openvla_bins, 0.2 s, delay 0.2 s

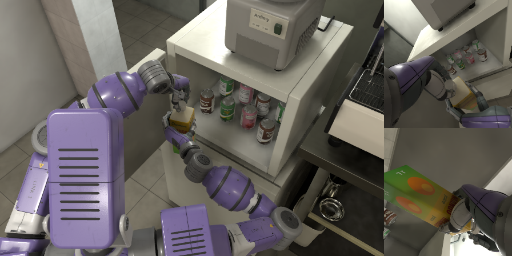R -32 -27 1142, 25 -71 66, -97 -17 19, 55, tips 15 10 124, 21 80 125, 5 80 125, -12 81 121. L -35 -78 1068, 2 63 77, -44 70 -56, 23, tips 16 -27 124, 21 -66 125, 4 -63 125, -12 -60 122. Camera 1155, -3 -63 -77

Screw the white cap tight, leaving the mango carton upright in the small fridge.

127 128 128 127 107 102 108 128 128 128 128 128 128 128 128 128 128 128 128 128 128 128 129 138 141 22 128 128 128 128 128 128 128 128 128 128 128 128
